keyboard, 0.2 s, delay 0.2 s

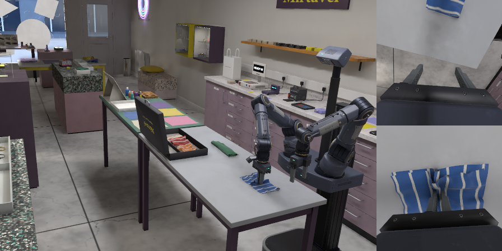R 443 910 1869, 0 100 0, -43 0 90, 9. L 579 772 1648, 0 100 0, 81 0 58, 82. Base. Camera 1774, 1 30 95, 100 -4 0

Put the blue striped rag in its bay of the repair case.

R> r15 x2
